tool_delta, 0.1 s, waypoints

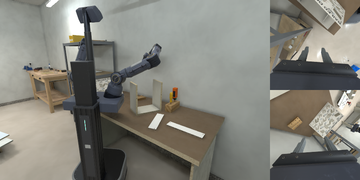R 88 138 1468, -56 73 39, -82 -54 -17, 66. L -614 239 1677, -2 99 14, -22 13 -97, 45. Base. Camera 597, 0 27 96, 100 1 0

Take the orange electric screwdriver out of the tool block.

R519439470514509516500 L499500500 B500500500
